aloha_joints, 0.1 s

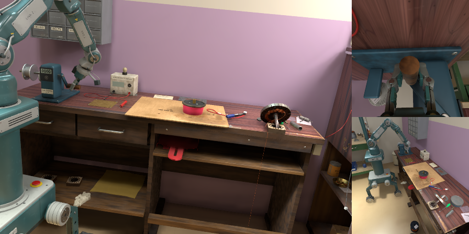R joints 15 42 104 37 51 -139, 498 -26 62, -5 50 -86, -99 -11 -1, 21. Base. Camera -860 -819 435, 94 18 -31, 21 -97 9
[0.254, 0.734, 1.819, 0.651, 0.895, -2.432, 0.31, 0.000, 0.000, 0.000]

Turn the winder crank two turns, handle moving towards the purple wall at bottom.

[0.235, 0.721, 1.737, 0.606, 0.970, -2.345, 0.00, 0.000, 0.000, 0.000]
